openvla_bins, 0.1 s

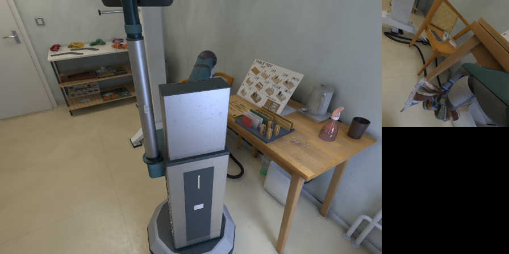R 109 75 1466, 1 83 55, 39 -51 76, 4, tips 17 26 124, 21 46 124, 5 46 125. Base. Camera 1475, -2 -83 -56

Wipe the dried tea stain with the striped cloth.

128 128 128 128 128 128 0 128 128 128 128 128 128 128 128 128 113 128 128
